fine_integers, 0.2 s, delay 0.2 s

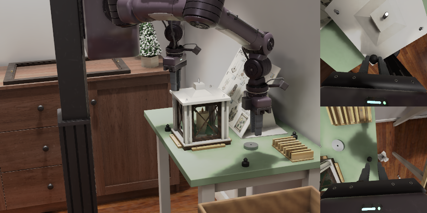R 455 -338 132, 0 0 -100, 2 -100 0, 22. L 282 24 199, 0 0 -100, -63 -78 0, 24. Base. Camera -124 -1646 682, 19 93 -31, 98 -21 -4
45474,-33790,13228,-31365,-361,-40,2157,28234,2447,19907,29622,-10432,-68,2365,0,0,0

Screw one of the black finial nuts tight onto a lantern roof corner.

45468,-33793,13227,-31365,-362,-41,2157,28239,2433,19956,27389,-15392,-94,1343,6,-5,-1
